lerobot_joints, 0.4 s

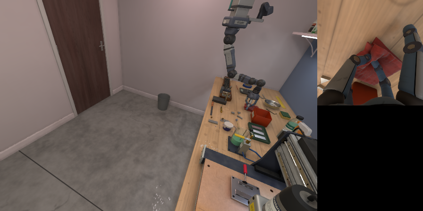R joints 44 20 77 1 -97 -8, 299 -292 826, 0 0 -100, 79 -61 0, 3, tips 0 -5 147, 97 0 141, 0 14 148, -93 0 144. Torso joints 538. Base. Camera -706 -1451 1503, 5 83 -56, 100 1 10
{"j1.pos": 44.1, "j2.pos": 20.0, "j3.pos": 77.1, "j4.pos": 1.5, "j5.pos": -97.1, "j6.pos": -7.7, "grip.pos": 2, "thumb_x.pos": 0.0, "thumb_y.pos": -5.3, "thumb_z.pos": 147.0, "index_x.pos": 97.4, "index_y.pos": 0.0, "index_z.pos": 141.4, "middle_x.pos": 0.2, "middle_y.pos": 13.6, "middle_z.pos": 147.6, "ring_x.pos": -92.7, "ring_y.pos": 0.0, "ring_z.pos": 144.3, "t1.pos": 537.8, "forward.pos": 0.0, "left.pos": 0.0, "turn_left.pos": 0.0}

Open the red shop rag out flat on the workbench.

{"j1.pos": 44.0, "j2.pos": 22.6, "j3.pos": 81.2, "j4.pos": 0.7, "j5.pos": -103.8, "j6.pos": -6.9, "grip.pos": 0, "thumb_x.pos": 0.0, "thumb_y.pos": 4.5, "thumb_z.pos": 141.2, "index_x.pos": 91.9, "index_y.pos": 0.0, "index_z.pos": 144.5, "middle_x.pos": 0.2, "middle_y.pos": -2.8, "middle_z.pos": 139.1, "ring_x.pos": -90.2, "ring_y.pos": 0.0, "ring_z.pos": 145.0, "t1.pos": 537.8, "forward.pos": 0.0, "left.pos": 0.2, "turn_left.pos": 0.0}
